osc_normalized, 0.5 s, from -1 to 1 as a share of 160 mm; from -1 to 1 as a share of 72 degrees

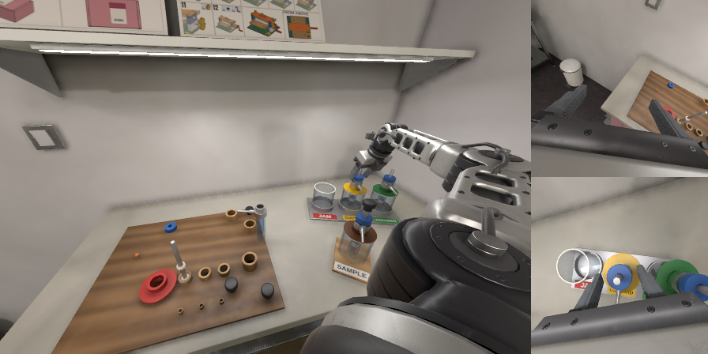R 246 -791 1032, 33 -22 -92, -56 -83 -1, 59. L 450 247 1169, 82 -17 -54, -20 -98 1, 110. Base. Head -48 29. Camera 101 -67 1370, 59 -65 -48, -74 -67 0

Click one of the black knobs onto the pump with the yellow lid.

[0.018, 0.020, 0.315, 0.002, 0.002, 0.000, -0.07, 0.000, 0.000, 0.000, 0.000, 0.000, 0.000, -1.00, 0.000, 0.000, 0.000, 0.000, 0.000]
